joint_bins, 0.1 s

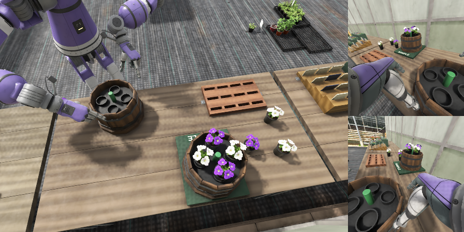R joints 76 68 -73 96 97 -41 12, 500 -248 189, -11 42 -90, 97 25 0, 67, tips 16 -9 124, 16 102 125, 6 44 74, -10 40 66. L joints 85 40 -93 129 25 -78 122, 426 15 189, 13 -44 -89, -96 -28 0, 63, tips 18 4 125, 15 -103 124, 6 -44 74, -10 -40 66. Torso joints 511. Base. Camera 1052 -286 838, -37 35 -86, 72 69 -3

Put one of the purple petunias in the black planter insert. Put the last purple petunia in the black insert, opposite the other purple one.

133 129 125 138 100 122 158 187 127 127 128 128 128 128 128 128 128 128 128 128 132 140 125 124 136 142 109 190 128 128 128 128 128 128 128 128 128 128 128 128 128 128 128 128
